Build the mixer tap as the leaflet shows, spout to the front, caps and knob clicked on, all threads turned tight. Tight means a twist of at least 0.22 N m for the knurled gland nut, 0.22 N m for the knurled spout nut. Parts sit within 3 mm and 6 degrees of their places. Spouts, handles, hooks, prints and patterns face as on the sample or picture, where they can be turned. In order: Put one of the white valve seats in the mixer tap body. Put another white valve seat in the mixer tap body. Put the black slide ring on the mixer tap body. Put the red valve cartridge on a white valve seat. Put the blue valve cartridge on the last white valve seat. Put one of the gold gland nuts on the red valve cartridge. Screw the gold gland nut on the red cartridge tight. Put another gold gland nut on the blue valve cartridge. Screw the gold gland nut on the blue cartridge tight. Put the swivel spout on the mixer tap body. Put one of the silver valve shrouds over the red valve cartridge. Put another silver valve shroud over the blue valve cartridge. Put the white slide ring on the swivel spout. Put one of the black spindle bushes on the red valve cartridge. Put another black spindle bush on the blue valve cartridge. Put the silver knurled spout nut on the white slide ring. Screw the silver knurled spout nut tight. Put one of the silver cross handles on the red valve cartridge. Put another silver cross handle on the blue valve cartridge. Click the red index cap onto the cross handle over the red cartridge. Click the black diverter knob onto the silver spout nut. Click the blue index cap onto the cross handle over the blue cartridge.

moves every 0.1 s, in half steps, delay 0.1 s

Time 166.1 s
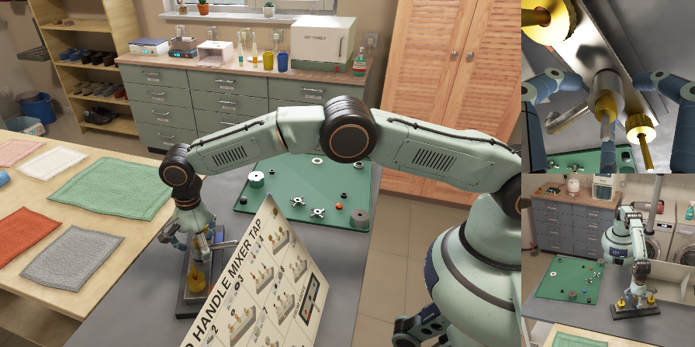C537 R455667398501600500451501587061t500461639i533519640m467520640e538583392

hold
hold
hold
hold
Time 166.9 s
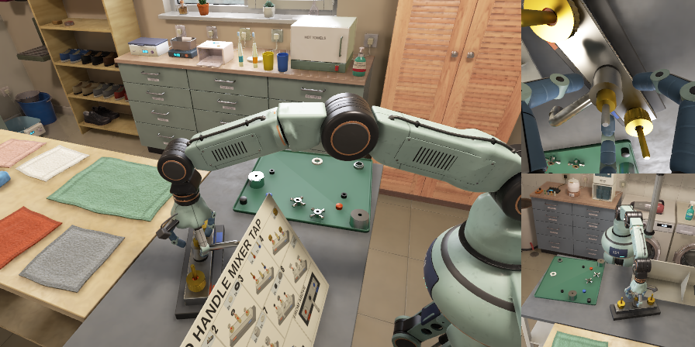C537 R455660399501600500451501587061t500462640i533519640m467519640e539580392

R518436549500510500500
R531456582500512500500
R540478604500514500500
R542494614500516500500
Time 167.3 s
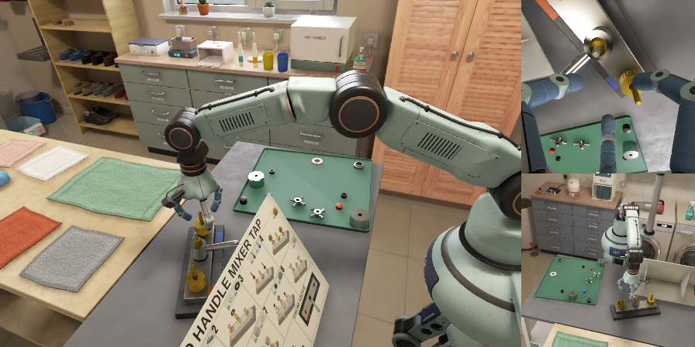C537 R461650415501600499459501591061t500462640i533519640m467519640e545570399

R542506614500518500500
R544514613501518499500
R544518613501518499500
R542522614500520500500
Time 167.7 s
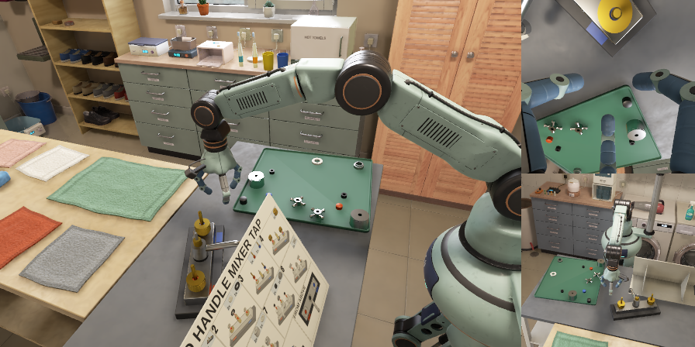C537 R470652436501600499470501595061t500462640i533519640m467519640e548567408

R541528613500520500500
R542530611503520500500
R542532608503518500500
R541534607501518501500
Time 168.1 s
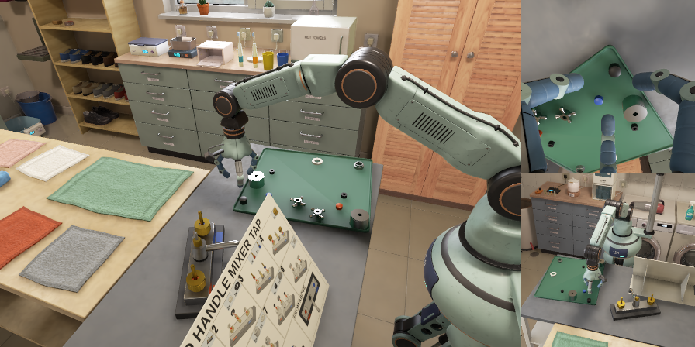C537 R480658461500600500485501599061t500462640i533519640m467519640e552570421

R539538603500518500500
R534538590500516500500
R526534570503514500500
R518526546503512500500
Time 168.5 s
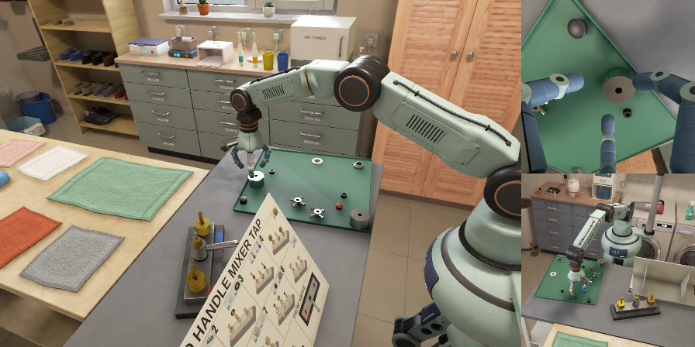C537 R489667484500600500499500600061t500462640i533519640m467519640e555579434

R510518525500510500500
hold
hold
hold
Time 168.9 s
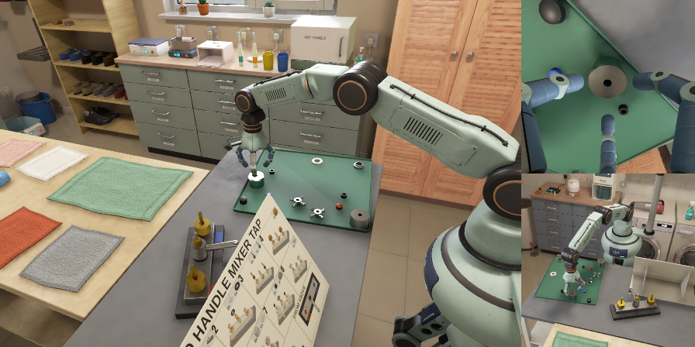C537 R490669487500600499504501600061t500462640i533519640m467519640e555582436

hold
R500516500
R501532499
R501542499
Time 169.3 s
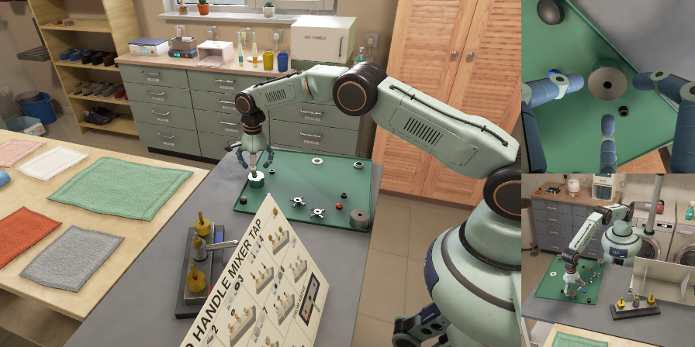C537 R490673487500600499504501600061t500462640i533519640m467519640e555583437

R500544500501500501500
R500536500
R500524500
hold
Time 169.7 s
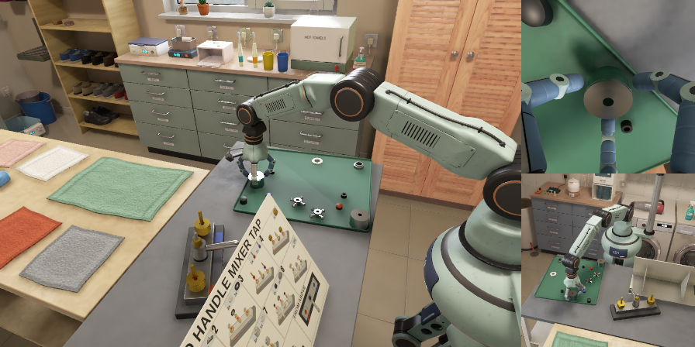C537 R490680487500600500504500600061t500462640i533519640m467519640e554587437

R500502500
hold
hold
Rt500502498i495498494m505497494
Rt500505494
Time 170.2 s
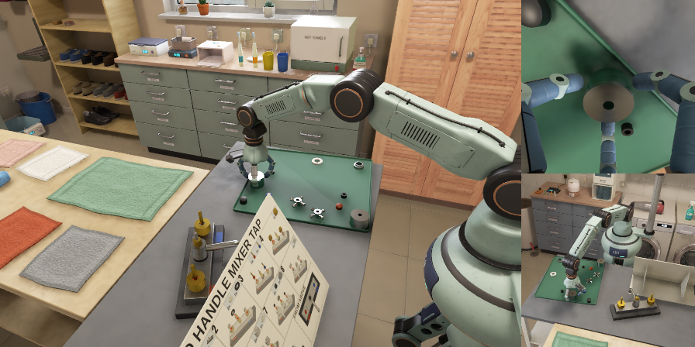C537 R490681487500600500504500600058t500462639i532518639m468518638e554587437

Ri496498494m504498494
Ri496498497m504498497
Rt500500502i499499500m501500500
Rt500502504i494496499m506496499
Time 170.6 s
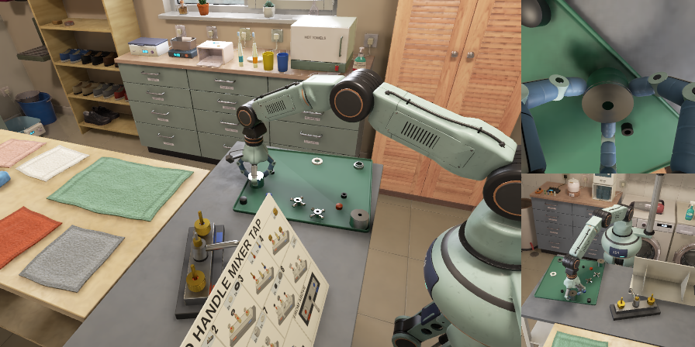C537 R490681487500600500504500600050t500466634i528517633m472516633e554587437

Rt500508501i489494496m511493496
Rt500512497i486492493m514492493
R500498500
R500486494
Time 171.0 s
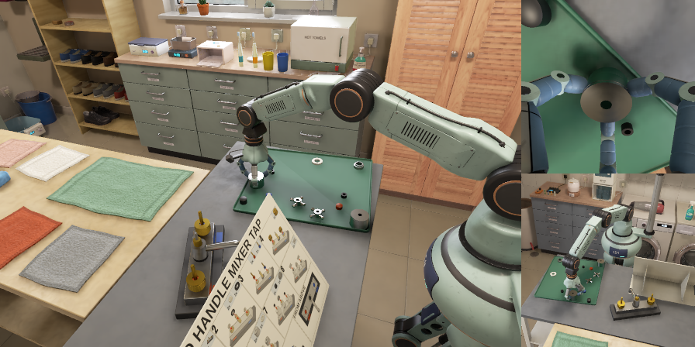C537 R490681487500600500504500600047t500467638i526515633m473515633e554586437

R499468480500498500500i488494495
R499458448500492500500
R497454417500488500500m512493495
R495454395501486499500
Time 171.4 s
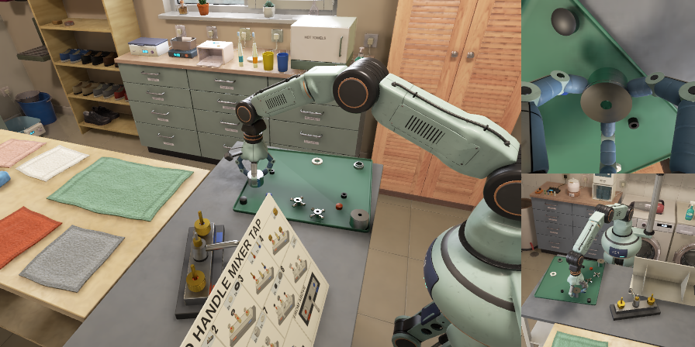C537 R490673476499600500498500600047t500467638i526515633m473515633e555575431

R492454387500484497500
R487458383499482499500
R484460383499482499500
R480462385499482499500
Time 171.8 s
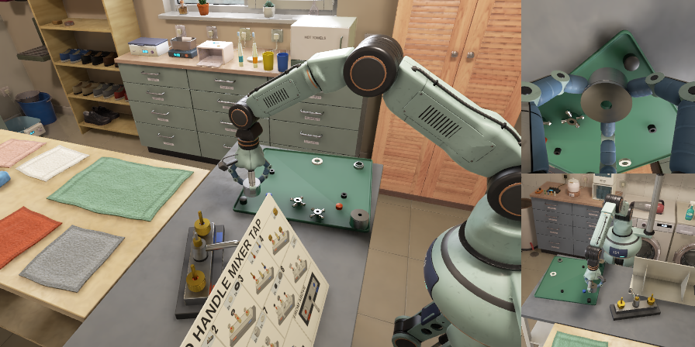C537 R487663451500600501485499599047t500467638i526515633m473515633e556561417

R476462384497480500500t500512495
R472464385499480501500
R469466385500480500500
R465468384499480499500
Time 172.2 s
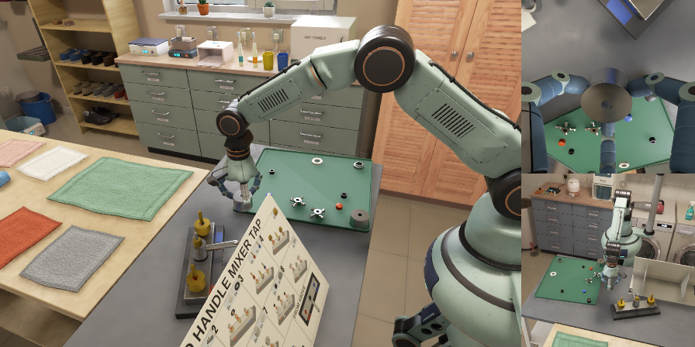C537 R482656429500600501472499596047t500467638i526515633m473515633e556556407

R460468386499480499500
R456472390500480500500
R454474390499480501500
R449476389497480500500
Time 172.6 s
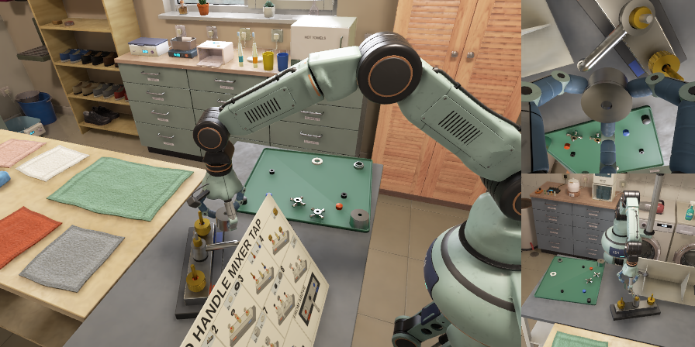C537 R472650404500600501458499591047t500467638i526515633m473515633e553556395

R447482392499480499500t500512494i489493496m512492495
R447490403500482500500
R452498416499484501500
R465508441499486501500
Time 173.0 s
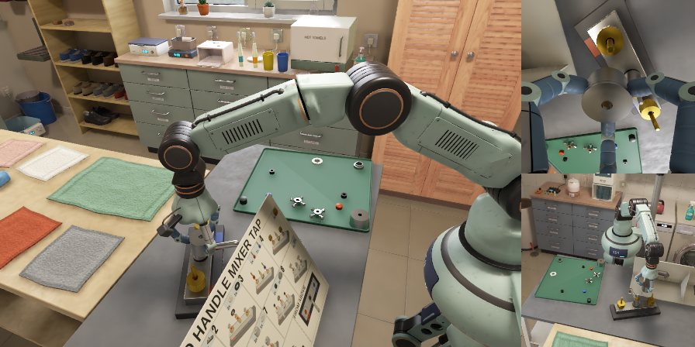C537 R459646380500600501444500583047t500468637i527515634m473516634e544568382

R479516467499488501500
R491512486
hold
hold
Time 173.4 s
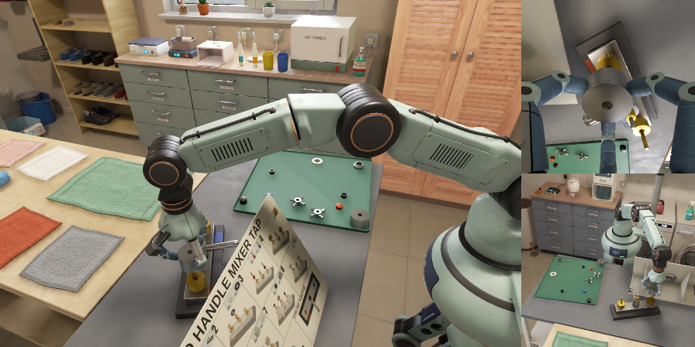C537 R456648375500600500440500580047t500468637i527515634m473516634e542573380

hold
R499506501499500499500
R497512503497500497500
R497526503497500497500
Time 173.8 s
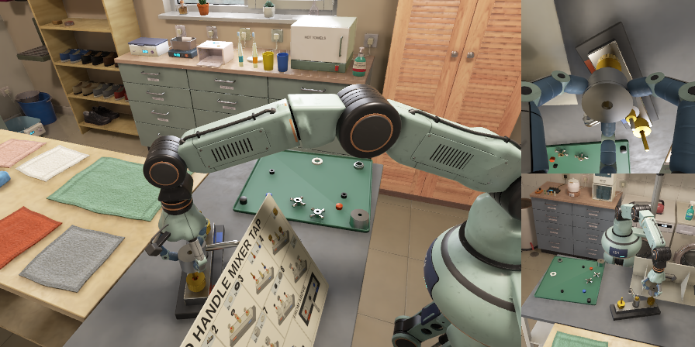C537 R456650375501600499440501580047t500468637i527515634m473516634e541574380

R499540501m511491495
R500550500
R500554500
R500556500
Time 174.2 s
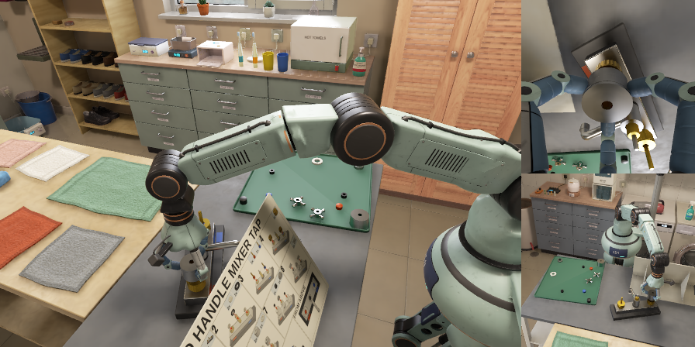C537 R456660375501600498440502580047t500468637i526516634m473515634e540578381

R500552500
R501540501
R500526500
R500512500
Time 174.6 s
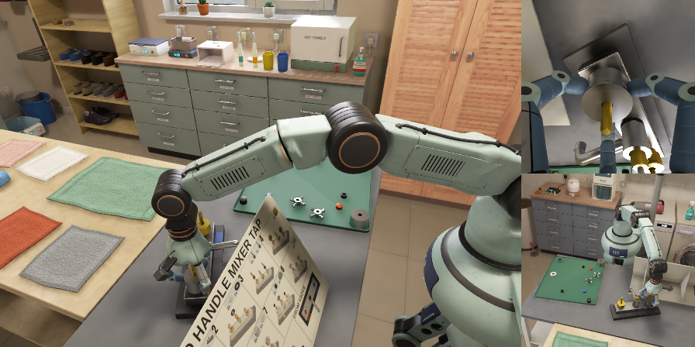C537 R456668375501600498440502580047t500468637i526516634m473515634e538581381

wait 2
Rt500511495i492495498m509494497
Rt500503499i497498499m503498499
Rt500499501i501500500m499500501
Rt500496504i503501500m497501504
Rt500494506i504502502m496502507
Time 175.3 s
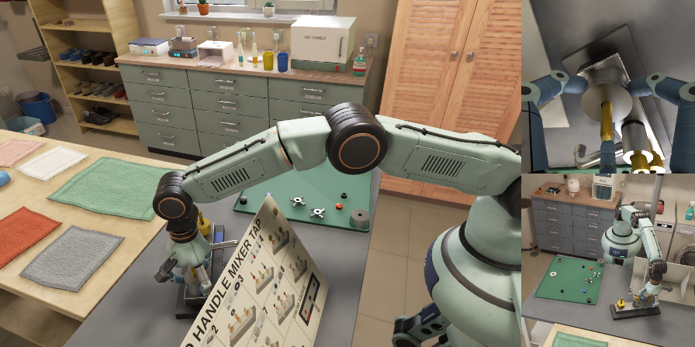C537 R456669375501600498440502580050t500466638i527516634m472516635e538582381

Rt500495503i508504507m495503507
Rt500499499i505503506m498502502
hold
Rt500502498
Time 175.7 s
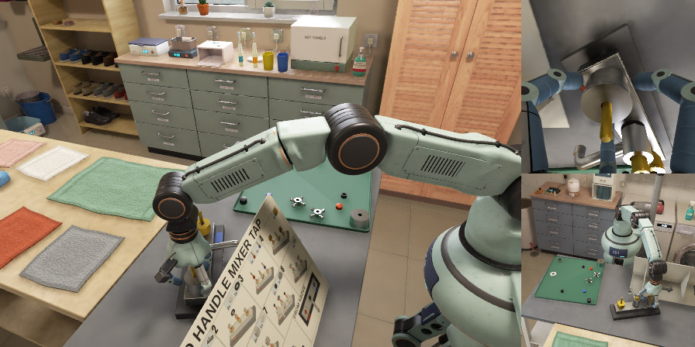C537 R456669375501600498440502580061t500462641i534520640m467519640e538582381

Ri499499500
R500496500t500499500
R500478500t500499500
R502456504
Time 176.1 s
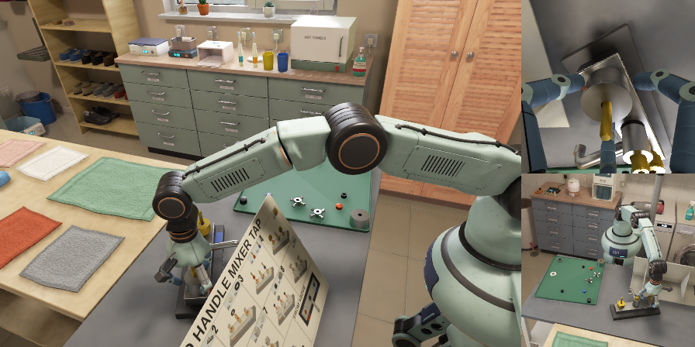C537 R456668375501600498440502580060t500462640i534519640m468519640e538581381

R512436519500504500500
R526430540500508500500
R547442567500512500500
R567460587500514500500
